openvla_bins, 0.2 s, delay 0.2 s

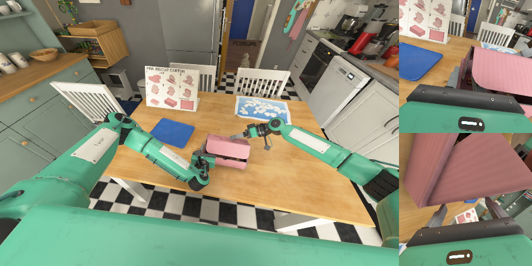R 203 21 746, -80 25 55, -56 6 -83, 95. L 38 73 712, 20 -58 79, 98 13 -15, 30. Base. Head 6 49. Camera 689, 0 -66 -75

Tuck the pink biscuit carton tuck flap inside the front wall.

127 128 128 128 128 128 220 134 141 99 126 128 131 102 128 128 128 128 128
